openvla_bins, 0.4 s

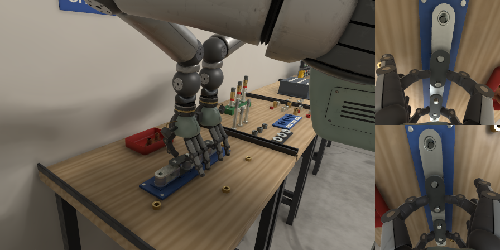R 56 73 824, -6 93 36, 79 27 -55, 27, tips 0 -25 130, 23 78 145, 0 19 131, -23 78 145. L -17 104 733, -6 93 36, -79 -27 55, 27, tips 0 25 130, 23 -89 140, 0 -19 131, -23 -78 144. Base. Camera 415, 6 -93 -36

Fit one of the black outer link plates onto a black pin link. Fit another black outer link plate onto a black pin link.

128 130 129 128 128 128 58 128 118 132 128 128 128 128 142 135 128 128 128 128 130 129 128 128 128 58 128 138 132 128 128 128 128 114 135 128 128 128 128 128 128
